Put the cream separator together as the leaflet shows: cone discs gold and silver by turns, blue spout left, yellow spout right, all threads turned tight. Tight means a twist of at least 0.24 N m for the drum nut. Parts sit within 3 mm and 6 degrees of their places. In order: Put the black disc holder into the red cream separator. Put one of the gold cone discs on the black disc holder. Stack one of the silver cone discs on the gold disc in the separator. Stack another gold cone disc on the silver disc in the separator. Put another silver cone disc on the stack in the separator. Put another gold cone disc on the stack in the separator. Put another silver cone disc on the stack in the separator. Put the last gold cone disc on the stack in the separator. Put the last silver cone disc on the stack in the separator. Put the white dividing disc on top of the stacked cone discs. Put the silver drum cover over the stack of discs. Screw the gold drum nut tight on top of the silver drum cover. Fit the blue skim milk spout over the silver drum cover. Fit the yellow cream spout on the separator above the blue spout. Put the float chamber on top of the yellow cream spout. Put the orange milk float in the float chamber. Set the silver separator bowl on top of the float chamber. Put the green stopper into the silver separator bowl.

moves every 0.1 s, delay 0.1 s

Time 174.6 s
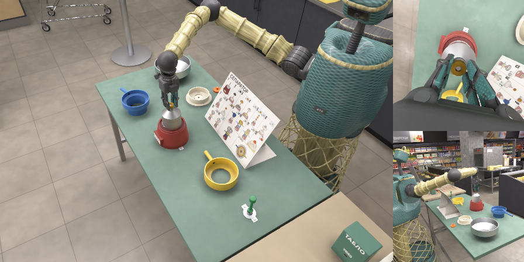C546 R470739533500600499592500539031e519672643

R501499500501552500500e503489496
R501499500501552499500
R501499501500552499500
R501499501500552499500e504486496
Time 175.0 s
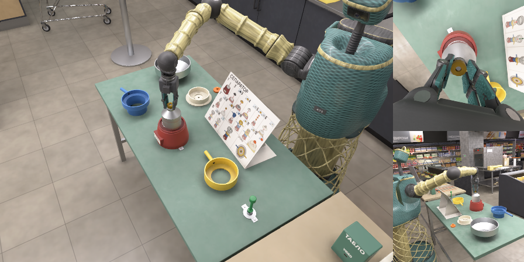C546 R470739533500600500593500463031e521666642

R501499501501552499500e504487495
R501499500501552499500
R501499500500552500500e506483493
R501499500500552500500
